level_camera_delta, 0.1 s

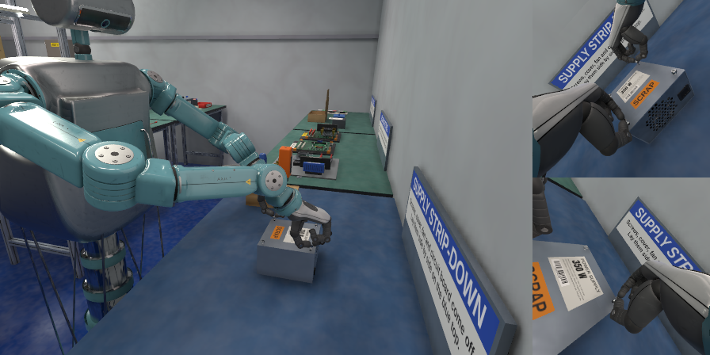R 117 406 656, 9 100 2, 97 -9 22, 0, tips 17 34 106, 19 53 108, 6 43 68. L 34 407 813, 8 100 -4, -91 9 41, 0, tips 17 -35 106, 19 -53 108, 6 -44 68. Base. Camera 500, 1 33 94, 100 -2 0

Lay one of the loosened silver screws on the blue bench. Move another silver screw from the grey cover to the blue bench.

R492493499500500500501t500501499i500498499m500500500 L502491507500500500500t500498499i500502499m500500500
